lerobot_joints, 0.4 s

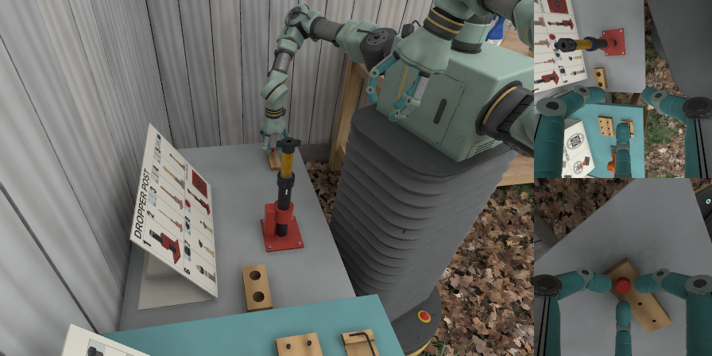R joints 57 90 -98 126 -136 68 110, 247 -446 24, 0 -1 -100, -10 100 -1, 29, tips 0 -23 132, 19 12 133, -19 12 132. L joints 128 25 -70 131 -92 107 -97, 276 42 463, 24 -17 -96, -97 -9 -23, 50, tips 0 33 146, 29 -16 147, -29 -17 146. Torso joints 337. Base. Camera 797 451 799, -38 -65 -66, -87 49 3
{"right_j1.pos": 57.1, "right_j2.pos": 90.2, "right_j3.pos": -98.1, "right_j4.pos": 126.1, "right_j5.pos": -136.2, "right_j6.pos": 68.3, "right_j7.pos": 109.9, "right_grip.pos": 20, "right_thumb_x.pos": 0.0, "right_thumb_y.pos": -22.8, "right_thumb_z.pos": 132.4, "right_index_x.pos": 19.1, "right_index_y.pos": 11.6, "right_index_z.pos": 132.6, "right_middle_x.pos": -19.1, "right_middle_y.pos": 11.7, "right_middle_z.pos": 132.4, "left_j1.pos": 127.7, "left_j2.pos": 25.4, "left_j3.pos": -69.6, "left_j4.pos": 130.8, "left_j5.pos": -91.5, "left_j6.pos": 106.9, "left_j7.pos": -96.9, "left_grip.pos": 35, "left_thumb_x.pos": 0.0, "left_thumb_y.pos": 32.9, "left_thumb_z.pos": 146.4, "left_index_x.pos": 28.7, "left_index_y.pos": -16.4, "left_index_z.pos": 146.7, "left_middle_x.pos": -28.8, "left_middle_y.pos": -16.7, "left_middle_z.pos": 146.5, "t1.pos": 336.6, "forward.pos": 0.0, "left.pos": 0.0, "turn_left.pos": 0.0}

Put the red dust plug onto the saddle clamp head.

{"right_j1.pos": 56.0, "right_j2.pos": 89.2, "right_j3.pos": -98.9, "right_j4.pos": 124.7, "right_j5.pos": -136.7, "right_j6.pos": 66.3, "right_j7.pos": 110.9, "right_grip.pos": 20, "right_thumb_x.pos": 0.0, "right_thumb_y.pos": -22.7, "right_thumb_z.pos": 133.1, "right_index_x.pos": 19.9, "right_index_y.pos": 11.4, "right_index_z.pos": 132.2, "right_middle_x.pos": -19.0, "right_middle_y.pos": 11.7, "right_middle_z.pos": 132.5, "left_j1.pos": 127.7, "left_j2.pos": 25.3, "left_j3.pos": -69.6, "left_j4.pos": 130.8, "left_j5.pos": -91.5, "left_j6.pos": 106.9, "left_j7.pos": -96.9, "left_grip.pos": 35, "left_thumb_x.pos": 0.0, "left_thumb_y.pos": 33.0, "left_thumb_z.pos": 146.4, "left_index_x.pos": 29.3, "left_index_y.pos": -16.8, "left_index_z.pos": 146.3, "left_middle_x.pos": -28.5, "left_middle_y.pos": -16.5, "left_middle_z.pos": 146.4, "t1.pos": 336.6, "forward.pos": 0.0, "left.pos": 0.0, "turn_left.pos": 0.0}
